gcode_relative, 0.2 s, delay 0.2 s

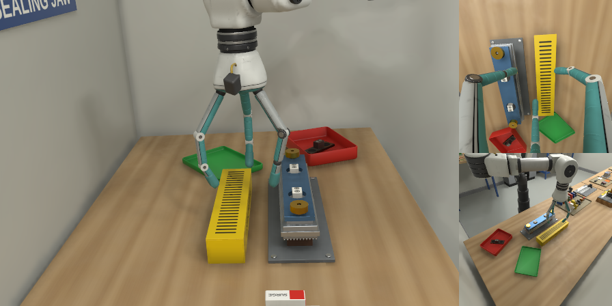R 590 -154 103, 0 0 -100, 86 -52 0, 93, tips 0 -53 199, 47 27 200, -46 26 200. Base. Camera 508 583 429, 13 -92 -36, -99 -12 -7

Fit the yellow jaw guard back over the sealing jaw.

G91 G1 X11.5 Y-8.3 Z-13.4 A0.1 B0.3 C10.1 S94.0
